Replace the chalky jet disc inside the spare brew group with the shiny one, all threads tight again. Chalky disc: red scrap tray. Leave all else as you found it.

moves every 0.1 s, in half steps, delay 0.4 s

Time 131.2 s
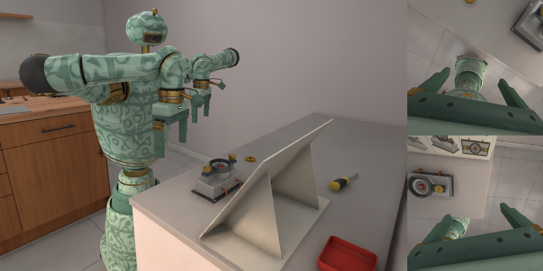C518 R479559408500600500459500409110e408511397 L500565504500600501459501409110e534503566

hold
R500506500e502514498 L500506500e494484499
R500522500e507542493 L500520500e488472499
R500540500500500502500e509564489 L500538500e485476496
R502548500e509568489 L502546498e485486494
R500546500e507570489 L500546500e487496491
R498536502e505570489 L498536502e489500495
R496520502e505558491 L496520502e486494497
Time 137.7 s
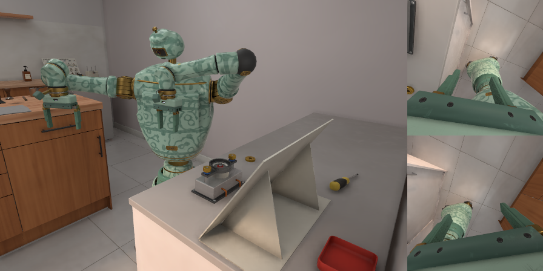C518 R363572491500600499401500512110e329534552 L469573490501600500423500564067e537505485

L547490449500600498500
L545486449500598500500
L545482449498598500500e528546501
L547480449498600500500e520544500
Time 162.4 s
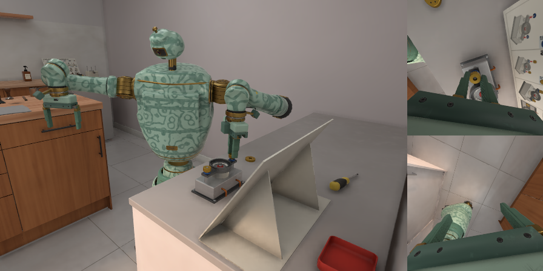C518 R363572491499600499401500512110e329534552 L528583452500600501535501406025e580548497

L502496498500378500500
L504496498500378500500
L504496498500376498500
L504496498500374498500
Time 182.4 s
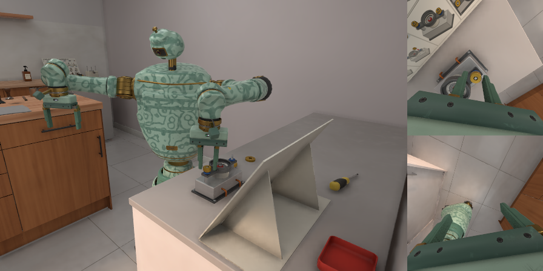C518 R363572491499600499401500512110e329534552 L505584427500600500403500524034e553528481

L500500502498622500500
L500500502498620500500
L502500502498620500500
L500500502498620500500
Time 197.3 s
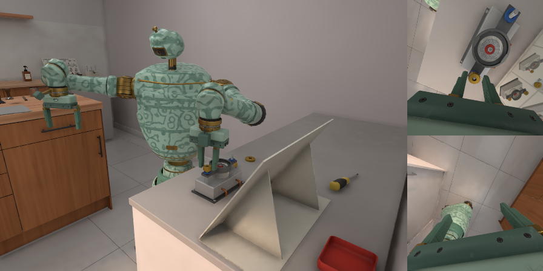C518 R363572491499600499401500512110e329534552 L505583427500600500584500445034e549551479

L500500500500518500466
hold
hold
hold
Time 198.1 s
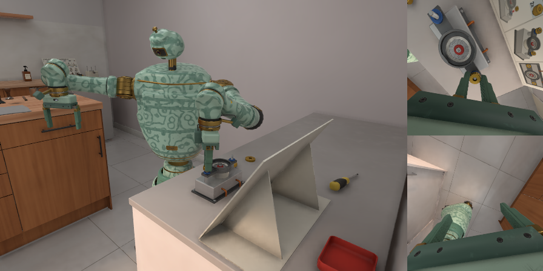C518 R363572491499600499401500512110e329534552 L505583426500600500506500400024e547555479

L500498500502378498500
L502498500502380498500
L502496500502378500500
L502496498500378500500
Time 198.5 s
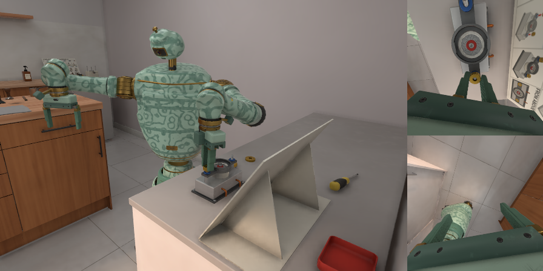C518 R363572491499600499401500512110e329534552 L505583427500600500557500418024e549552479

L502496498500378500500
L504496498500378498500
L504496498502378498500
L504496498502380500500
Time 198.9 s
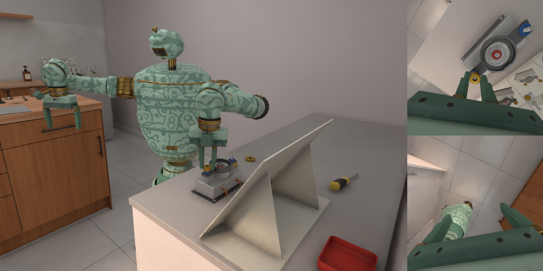C518 R363572491499600499401500512110e329534552 L505583427500600500600500492024e552545479

L506496497500378498500
L506494499500378498500
L506494499502378498500
L506494499502378498500
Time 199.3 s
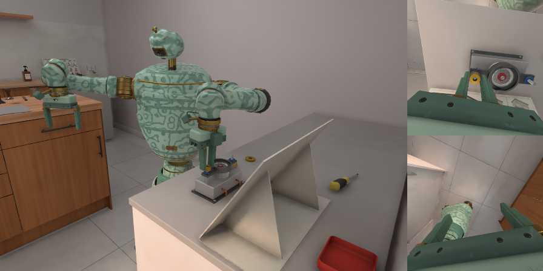C518 R363572491499600499401500512110e329534552 L505583427499600501568500573024e553539480

L506494499502380498500
L506494501502380498500
L506494501502378500500
L506494501502380500500
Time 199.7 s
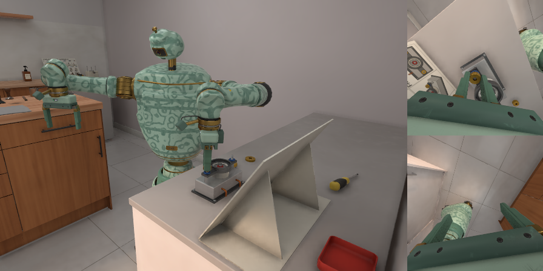C518 R363572491499600499401500512110e329534552 L505583427499600500485500599024e553533480

L504494502502380500500
L504494502502378500500
L504494504502378500500
L504492504502378500500
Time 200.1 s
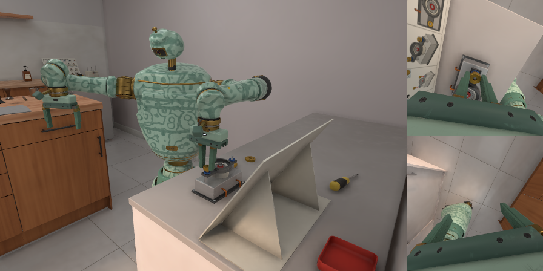C518 R363572490499600499401500512110e329534552 L505583426500600499414500550024e553527481

L502492502502380500500
L502492502500378500500e496490502
L502492502500398500500
L502492502500442500500
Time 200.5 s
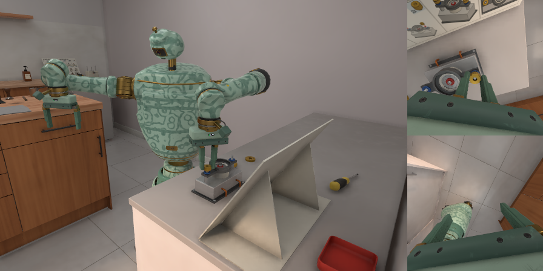C518 R363572490499600499401500512110e329534552 L505583427500600500407500464024e551521482

hold
hold
L500498502500500500500
hold
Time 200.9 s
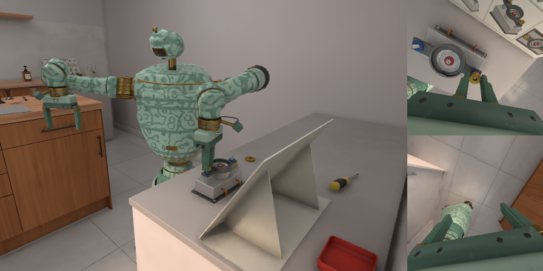C518 R363572490499600499401500512110e329534552 L506583427500600500460500408024e550518483

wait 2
L500498502500500500510
L500496502
L500494502500502500500
L500496500
hold
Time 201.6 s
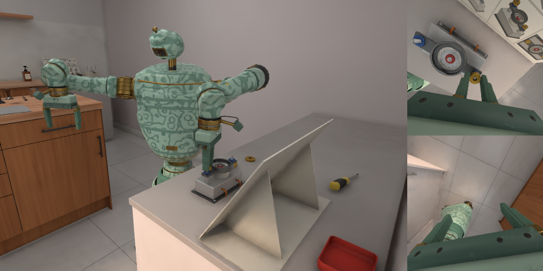C518 R363572490499600499401500512110e329534552 L506583427500600500463500407024e550518483

L500498502500530500500
L500498502500576500500
L500500502498606500500
L500500500498616500500
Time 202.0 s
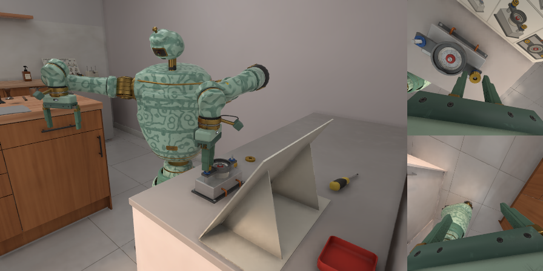C518 R363572491499600499401500512110e329534552 L506583427500600500462500407034e550518483

L502500500500616500500
L502500502500616500500
L500500502500616500500
L500500502498614498500
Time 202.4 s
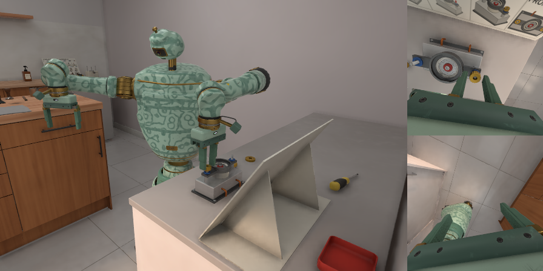C518 R363572491499600499401500512110e329534552 L505583427500600500425500434034e551521482

L500500502498616500500
L500500502500618500500
L500500500500616500500e498520496
L500500500498614500500
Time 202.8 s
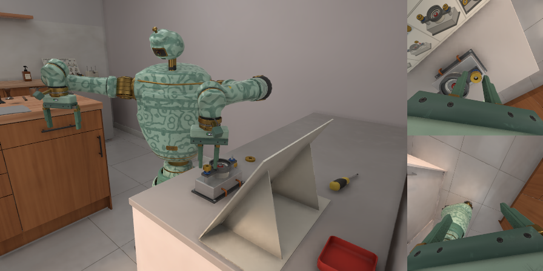C518 R363572491499600499401500512110e329534552 L506583427500600500401500514034e553528481

L500498502498616500500
L500500502498616500500
L500500502498616500500
L500500502500616500500
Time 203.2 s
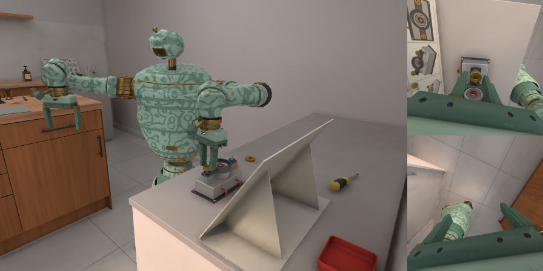C518 R363572491499600499401500512110e329534552 L506583427500600501446499584034e553533480

L500498502500586500500
L500500500500540500466
hold
hold
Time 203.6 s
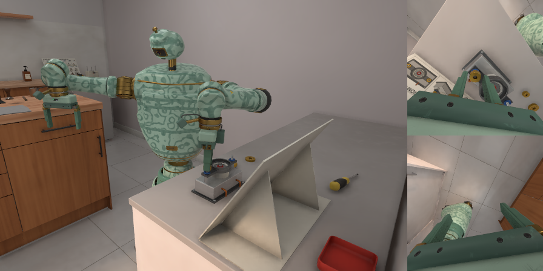C518 R363572491499600499401500512110e329534552 L506583427500600500528500596034e553539480

hold
hold
L502500502500470498500
L502500502500424498500
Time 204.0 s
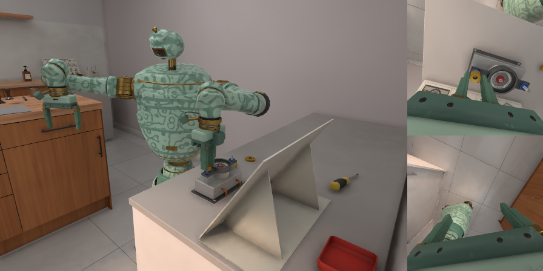C518 R363572491499600499401500512110e329534552 L505583426500600500563500578025e552542479

L502498502500392500500
L502498502502382500500
L500498502502384500500
L500498500502382500500
L500498500502382500500
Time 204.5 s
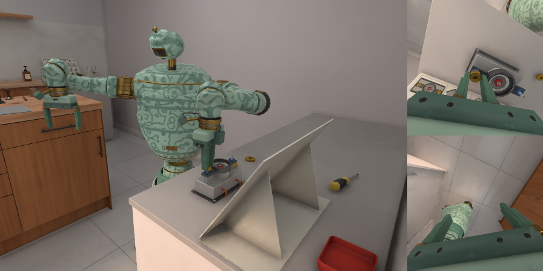C518 R363572491499600499401500512110e329534552 L505583426500600500542500591025e553540479

L502498500502384500500
L502498500502384500500
L502498498500384500500
L502498498500382500500
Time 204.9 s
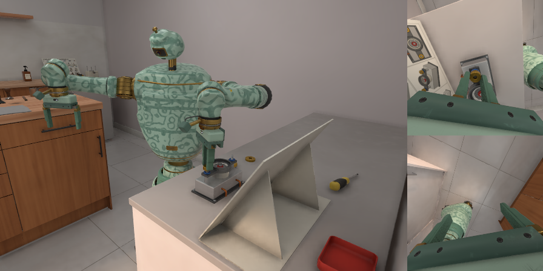C518 R363572491499600499401500512110e329534552 L505583427500600500458500591025e553534480

L502496498500384500500
L502496498500384500500
L504496498500384500500
L504494498500384500500
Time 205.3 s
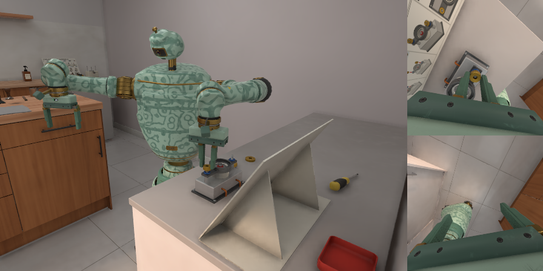C518 R363572491499600499401500512110e329534552 L505583427500600500404500528025e553528481

L504492498498384498500e489460509
L504492498498412498500
L504494500498460500500
L504498500500490500500
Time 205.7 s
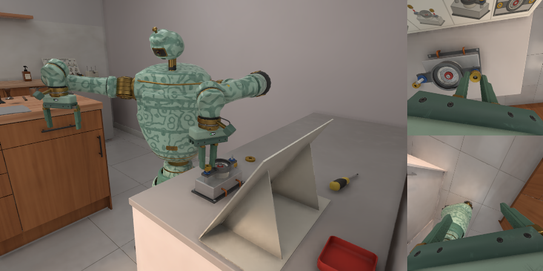C518 R363572491499600499401500512110e329534552 L505583427500600501416500446025e551523482

hold
hold
L504484500
L504462502
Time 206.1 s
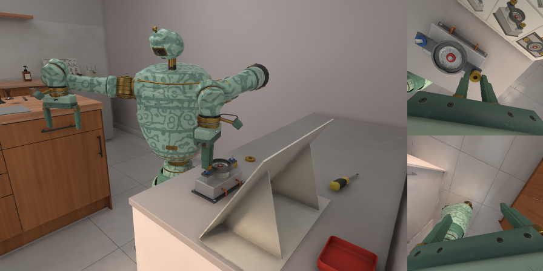C518 R363572491499600499401500512110e329534552 L505582427499600500462500407025e550517483

L496452521498510498500
L481458552500520500500
L470472580500528500500
L466488596500532500500
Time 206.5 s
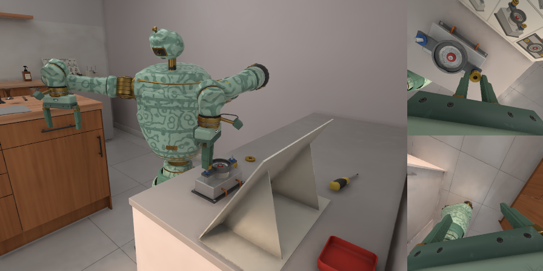C518 R363572491499600499401500512110e329534552 L505581427499600501463500407025e550517483

L465498602502534500500
L465502602502536500500
L469520586502530500500
L478548559502520500500
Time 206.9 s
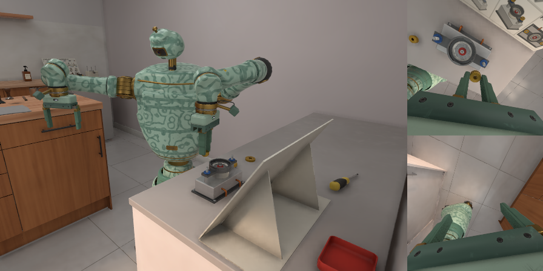C518 R363572490500600499401500512110e329534552 L502573436500600499452499412025e553511487

L487578534502512500500
L495598513
L500596502
L500584502
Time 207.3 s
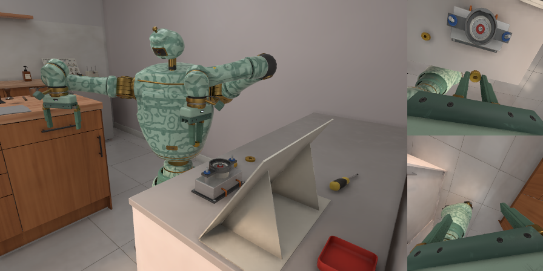C518 R363572491500600499401500512110e329534552 L495574456500600499433499426025e558508490

L500562502
L500540502
L500524500
L500520500
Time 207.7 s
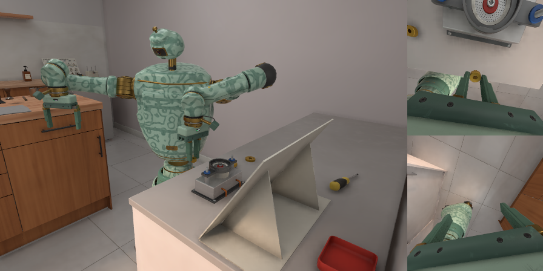C518 R363572490499600499401500512110e329534552 L493593460501600500429501429025e557518486

L500512500
hold
L500500502
hold
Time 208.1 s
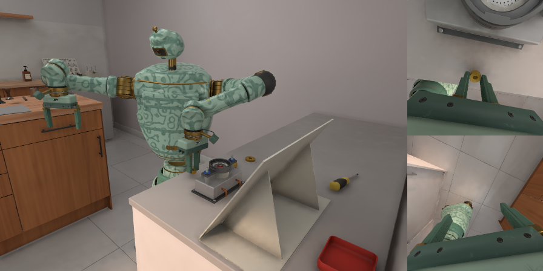C518 R363572491499600499401500512110e329534552 L493604460500600500429500429025e557523484

L500500500500500500510
L500498500500500500509
hold
hold
hold
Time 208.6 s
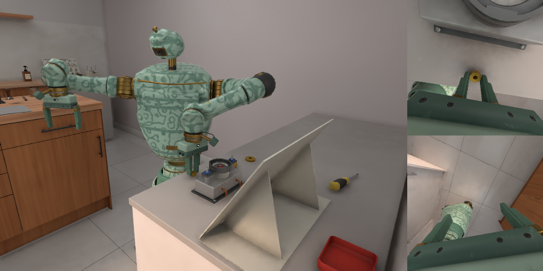C518 R363572491499600499401500512110e329534552 L493605460500600500429500429025e556525483

L502484502
L502462502
L500430502
L500404500
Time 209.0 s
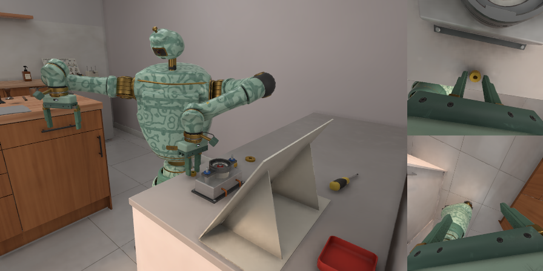C518 R363572491499600499401500512110e329534552 L493605460500600500429500429034e556524483

L502394500500504500500
L506400497502510500540
L517422486502532500540
L533454470500562500540
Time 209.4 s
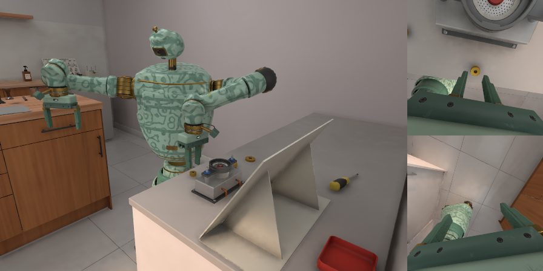C518 R363572491499600499401500512110e329534552 L494595460500600500429500429034e557520485

L548480459500586500522
L557494452500600498500
L559500450498606498500
L557500450498606498500
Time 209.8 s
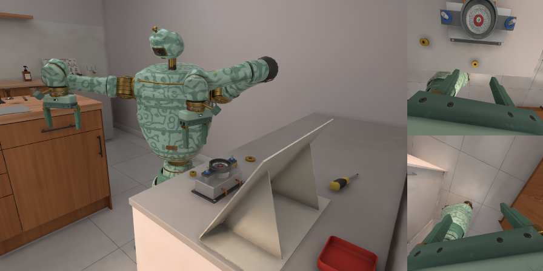C518 R363572491500600499401500512110e329534552 L496576458500600500418500442079e559511490

L555500452500602500500
L550502457500592500500
L535506470498566498500
L520512484498536498500
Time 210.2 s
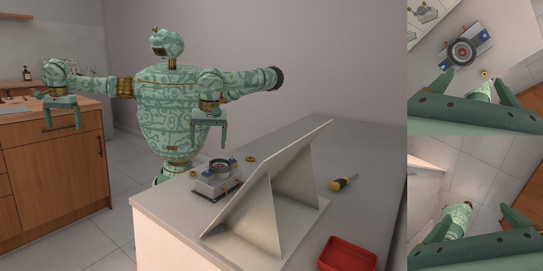C518 R363572491499600499401500512110e329534552 L507575448500600500401500513092e565519490

L507512493498516498500
hold
L500500502500500500500
L500498502
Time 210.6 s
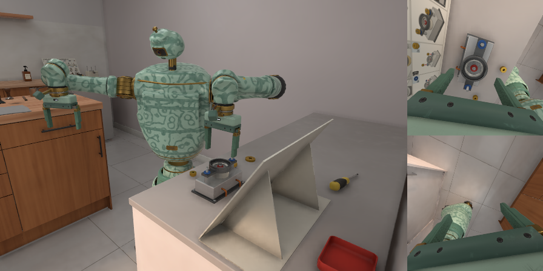C518 R363572491499600499401500512110e329534552 L516576440500600500424500565092e568527489

hold
hold
L498514502
L497532506
L498542504
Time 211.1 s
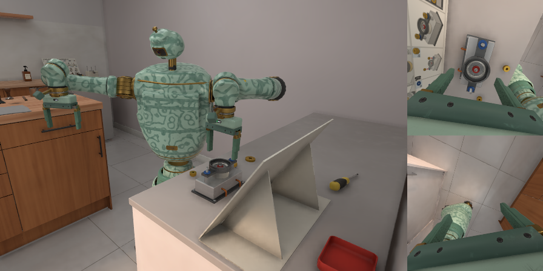C518 R363572491499600499401500512110e329534552 L517577439500600500427500568092e568529489

L500540502
L500532502
L500524502
hold
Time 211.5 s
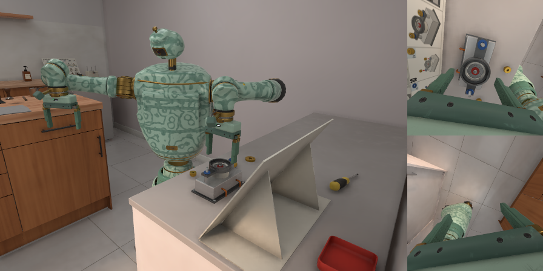C518 R363572491499600499401500512110e329534552 L517582440500600500427500568092e569530489

hold
hold
L500500502500500500493
hold
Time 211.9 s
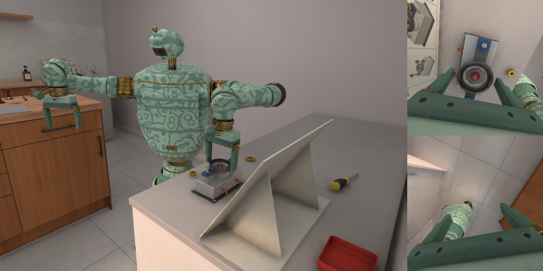C518 R363572491499600499401500512110e329534552 L517588440500600500427500568092e569534488

L500500500500500500493
L500498500
L500498502500500500493
hold
L500498500500500500493
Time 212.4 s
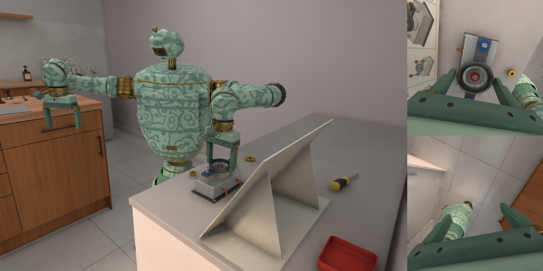C518 R363572491499600499401500512110e329534552 L517588440500600500427500568085e569534488

L500498500
hold
hold
L500490502
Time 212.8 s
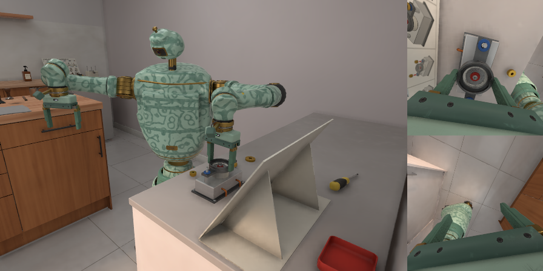C518 R363572491499600499401500512110e329534552 L517588440500600500427500568076e569534488

L500480502
L500468502
L500458500
L496450500
L488448499
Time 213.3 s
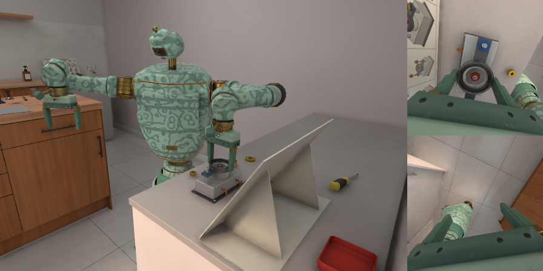C518 R363572491499600499401500512110e329534552 L517588440500600500427500568076e569534488

L469460495
L451478493
L437490491
L430496489
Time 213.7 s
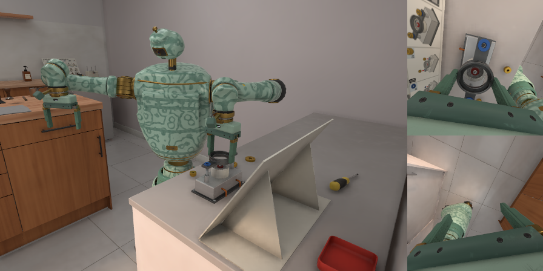C518 R363572491499600499401500512110e329534552 L516580440500600500427500568076e568530489

L430498489
L430498489
L430498489
L429500491
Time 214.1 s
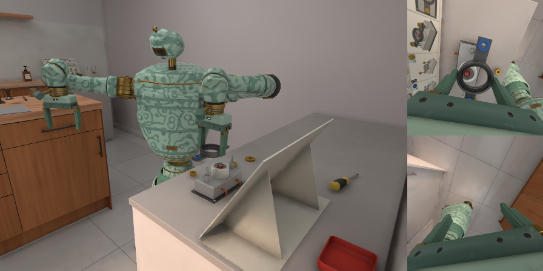C518 R363572491499600499401499512110e329534552 L507574438500600501426500568076e560526485

L431500491
L435502491
L445512492
L457526494498498502500
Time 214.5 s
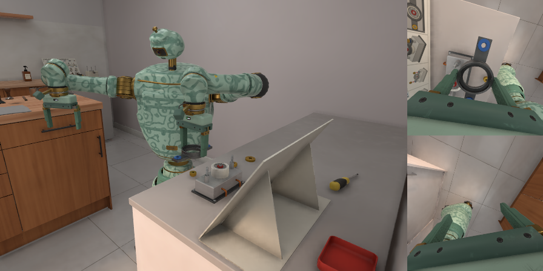C518 R363572491499600499401499512110e329534552 L492574435501600501426500568076e548525480

L476542497
L488556497
L498564498
L500566500
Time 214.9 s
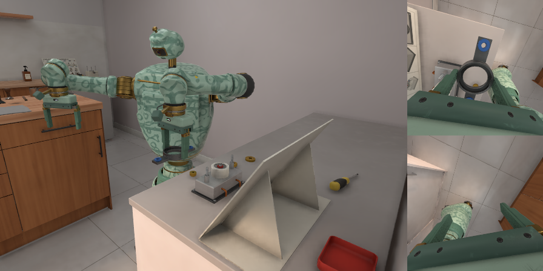C518 R363572491499600499401499512110e329534552 L478575433501600501426500568076e535525477

L500564502
L500562502
L502552502500500500500
L502540502
